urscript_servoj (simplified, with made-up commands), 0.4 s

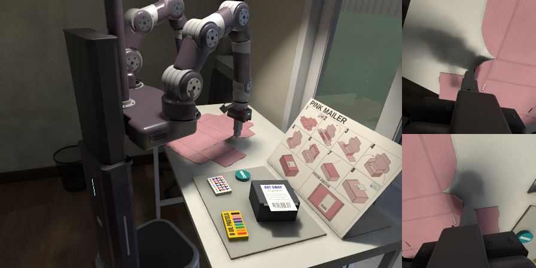R joints -4 29 29 109 -2 13 3, 386 -166 881, 0 -1 -100, 6 -100 1, 0. L joints -2 24 35 111 -2 10 9, 363 179 880, 0 1 -100, 7 -100 -1, 0. Torso joints 745. Base. Camera -457 -872 1433, 59 66 -46, 76 -65 4
right: servoj([-0.0758, 0.5037, 0.5127, 1.8961, -0.0317, 0.2277, 0.0468])
right: rq_move(255)
left: servoj([-0.0381, 0.4225, 0.6086, 1.9307, -0.0420, 0.1788, 0.1492])
left: rq_move(255)
set_torso([0.745])
set_base([0.000, 0.000, 0.0000])

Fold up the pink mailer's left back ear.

right: servoj([-0.0979, 0.4887, 0.5018, 1.9002, -0.0086, 0.2521, 0.0464])
left: servoj([-0.1328, 0.3981, 0.5947, 1.9260, 0.1446, 0.2163, 0.0627])
set_base([0.000, 0.000, 0.0002])
